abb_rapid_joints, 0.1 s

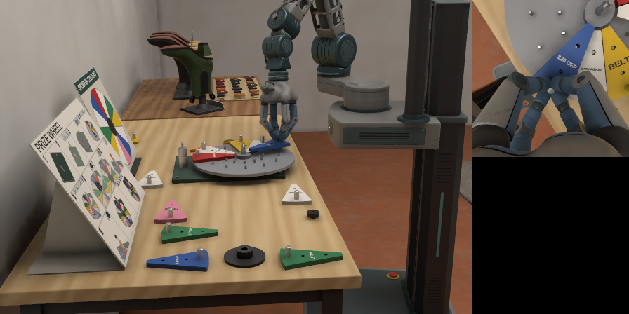R joints 53 -102 11 135 -10 27 118, 324 135 81, -3 20 -98, 43 -88 -19, 7, tips 0 -12 157, 13 0 157, 0 14 157, -12 0 157. Torso joints 588. Base. Camera 222 1845 552, 13 -94 -30, -99 -13 -3
MoveAbsJ [53.3,-102.0,10.5,134.6,-10.0,26.9,118.0], vmax, fine, tool0;
g_MoveTo 6.8;
Set_thumb [0.0,-12.0,156.9];
Set_index [13.3,0.0,156.7];
Set_middle [0.0,13.8,157.1];
Set_ring [-12.1,0.0,157.4];
Set_torso [587.6];
Set_base [0.0,0.0,0.0];

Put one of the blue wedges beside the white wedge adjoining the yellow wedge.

MoveAbsJ [53.2,-101.9,11.2,134.8,-9.9,26.1,117.8], vmax, fine, tool0;
g_MoveTo 0.0;
Set_thumb [0.0,-0.4,150.8];
Set_index [-6.6,1.0,144.7];
Set_middle [1.0,-7.1,144.2];
Set_ring [8.9,1.0,144.4];
